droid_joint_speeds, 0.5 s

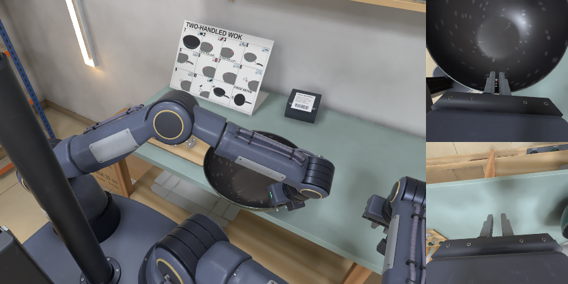R joints 101 59 99 101 -78 70 3, 406 -518 104, 39 0 -92, 0 100 0, 17. L joints -62 81 9 47 -41 88 -55, 368 -266 84, 29 35 -89, 74 -67 -2, 8. Torso joints 526. Base. Camera -153 -374 746, 63 38 -67, 52 -85 0

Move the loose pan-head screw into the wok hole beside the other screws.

[0.00, 0.00, 0.00, 0.00, 0.00, 0.00, 0.00, 0.84, -0.01, 0.01, 0.00, -0.01, 0.00, 0.00, 0.01, 0.93, 0.000, 0.000, 0.000, 0.000]
